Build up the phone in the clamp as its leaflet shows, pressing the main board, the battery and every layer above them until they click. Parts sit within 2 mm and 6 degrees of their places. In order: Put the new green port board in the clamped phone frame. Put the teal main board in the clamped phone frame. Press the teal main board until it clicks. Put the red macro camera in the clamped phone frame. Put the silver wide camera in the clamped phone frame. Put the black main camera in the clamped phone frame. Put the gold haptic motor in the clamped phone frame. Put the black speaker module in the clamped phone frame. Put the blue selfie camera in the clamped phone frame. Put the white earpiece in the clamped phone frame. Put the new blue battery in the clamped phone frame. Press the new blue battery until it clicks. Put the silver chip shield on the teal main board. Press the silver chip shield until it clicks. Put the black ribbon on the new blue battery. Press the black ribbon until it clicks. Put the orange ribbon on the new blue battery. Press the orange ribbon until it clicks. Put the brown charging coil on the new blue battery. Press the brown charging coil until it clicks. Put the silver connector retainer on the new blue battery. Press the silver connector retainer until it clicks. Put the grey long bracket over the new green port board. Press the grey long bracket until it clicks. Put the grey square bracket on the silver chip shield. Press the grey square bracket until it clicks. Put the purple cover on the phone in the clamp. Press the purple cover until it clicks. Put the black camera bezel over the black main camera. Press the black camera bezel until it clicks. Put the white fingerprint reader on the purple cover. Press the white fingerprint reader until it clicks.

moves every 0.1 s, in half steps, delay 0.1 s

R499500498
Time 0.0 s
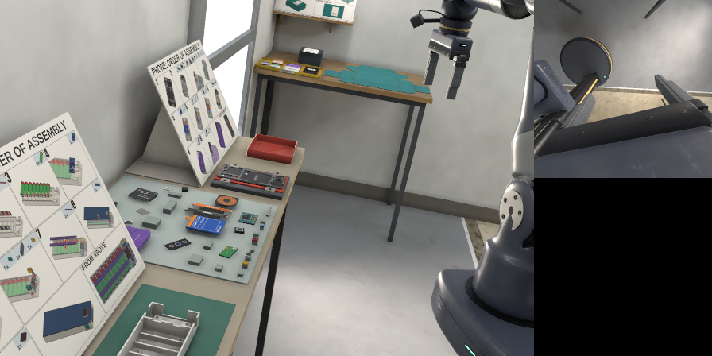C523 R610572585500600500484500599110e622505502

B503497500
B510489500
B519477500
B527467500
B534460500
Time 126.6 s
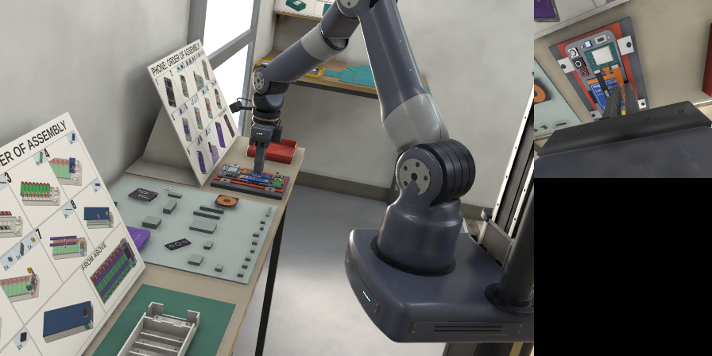C523 R514640595500600499519501598010e552522548

hold
hold
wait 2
R499496498
R499492498
R500492500
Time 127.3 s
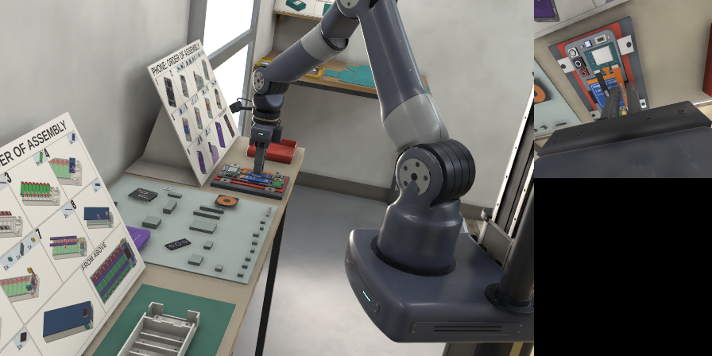C523 R514640595500600499519501598015e552521547

hold
R502498499
hold
hold
R502500499501500502485
hold
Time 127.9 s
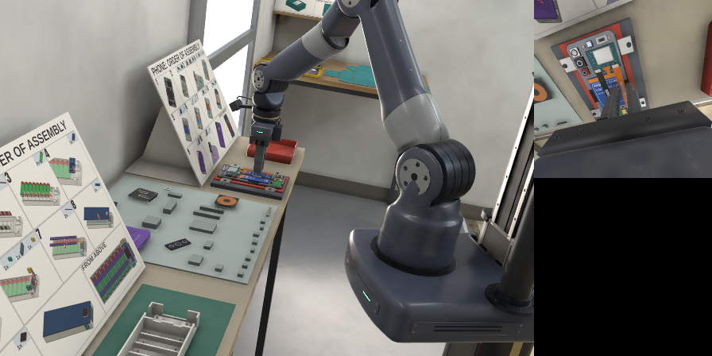C523 R514639595500600499519501598009e552521547

R500498500500500500500
hold
R500502500
R502506499
R501510497
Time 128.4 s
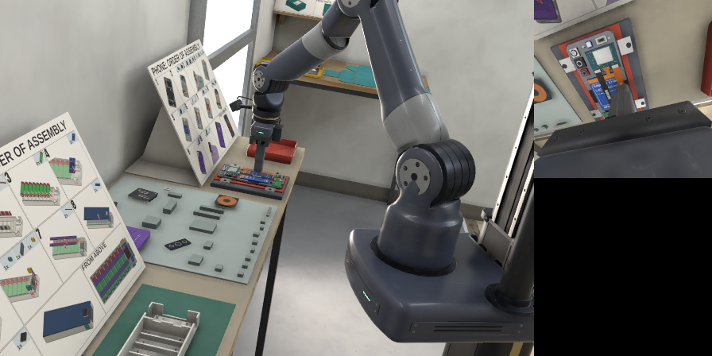C523 R514639595500600499519501598000e552521547

R501514497
R501518497
hold
R501512497
R501504497
R501502497
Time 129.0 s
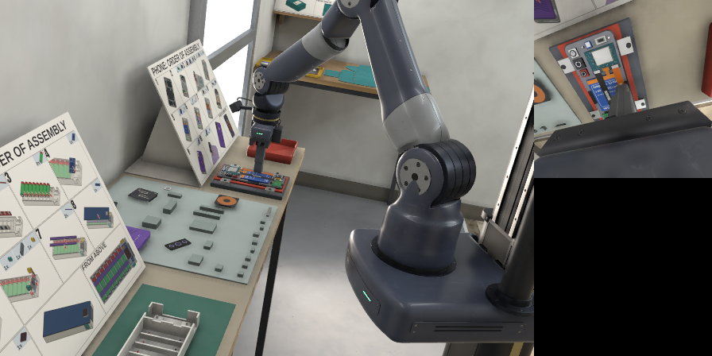C523 R514640595499600500519500598000e552522547

R501500497
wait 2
R497482488500500500540
R492464474500500500540
R479468447501500502540
R468486420500500500540
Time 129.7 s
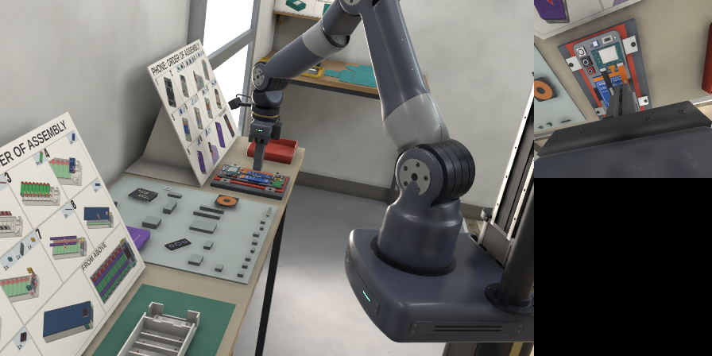C523 R512635591499600500519500598012e553518542

R462496408500500500540
R463498409
R465498408
R464500406
R467510416
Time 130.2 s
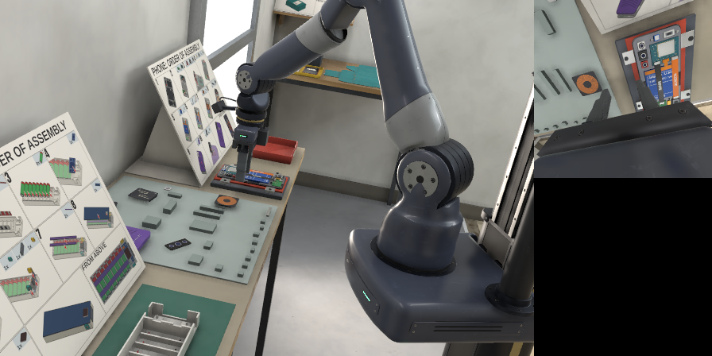C523 R502634566499600500519500598056e549514530

R472520430
R482530459
R494532484
R501520497
R502506499
